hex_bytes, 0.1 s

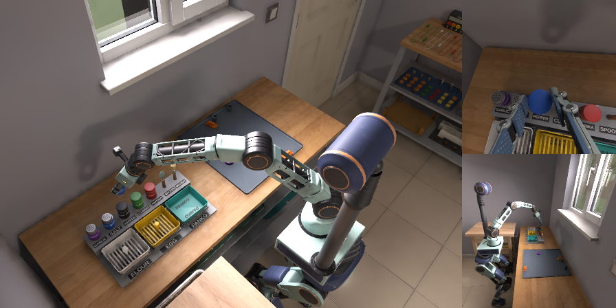R -373 1129 805, -48 85 20, 38 0 93, 43. Base. Camera 1364, 3 76 65, 100 -4 0

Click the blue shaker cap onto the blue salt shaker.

8087228C08418157C4C1E800800800
